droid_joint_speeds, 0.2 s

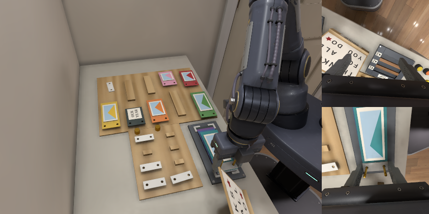R joints -15 31 9 109 -30 52 -26, 411 -88 32, 0 0 -100, -93 36 0, 58. L joints -15 19 0 86 -20 81 19, 460 183 196, 0 0 -100, 0 100 0, 110. Torso joints 415. Base. Camera 747 60 551, -42 -58 -70, -83 56 3

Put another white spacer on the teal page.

[0.00, 0.01, 0.00, 0.00, 0.00, -0.01, 0.01, 0.38, 0.00, 0.00, 0.00, 0.00, 0.00, 0.00, 0.00, 0.00, 0.000, 0.000, 0.000, 0.00]
